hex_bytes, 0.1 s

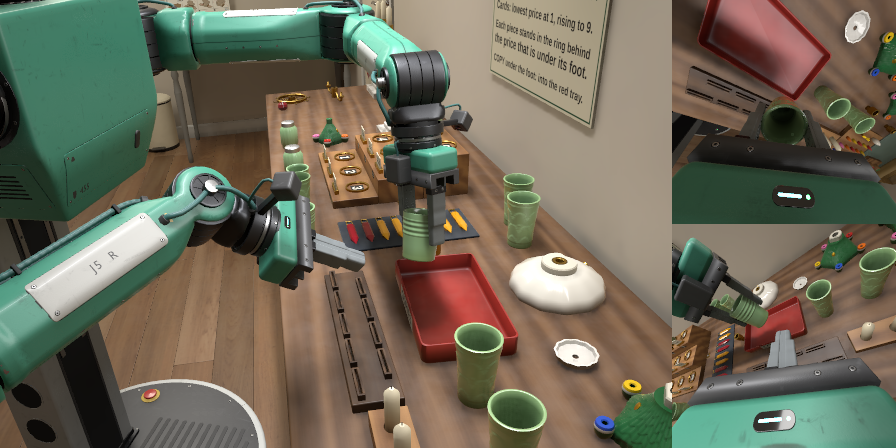R -2 365 612, 82 52 24, 5 36 -93, 0. L 98 380 705, 3 98 -19, 48 -18 -86, 53. Base. Camera 1313, -3 46 89, 100 6 0

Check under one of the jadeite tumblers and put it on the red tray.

800800800800800800FFF85D85785786789A7729F8800800800
